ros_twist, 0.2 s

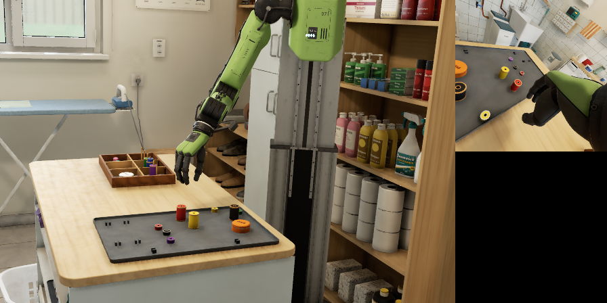R 492 -364 100, 3 -3 -100, 83 -55 4, 34, tips 15 22 124, 24 71 126, 7 71 126, -10 40 66. Base. Camera 2064 -145 574, -97 -7 -24, -8 100 5

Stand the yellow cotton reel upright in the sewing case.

twist: {linear: {x: -0.005, y: -0.004, z: -0.001}, angular: {x: 0.00, y: 0.00, z: 0.00}}
gripper: {position: 0.034}
thumb: {thumb_x: 0.000, thumb_y: 0.000, thumb_z: 0.000}
index: {index_x: 0.000, index_y: 0.000, index_z: 0.000}
middle: {middle_x: 0.000, middle_y: 0.000, middle_z: 0.000}
ring: {ring_x: 0.000, ring_y: 0.000, ring_z: 0.000}
cmd_vel: {linear: {x: -0.041, y: 0.000}, angular: {z: 0.10}}
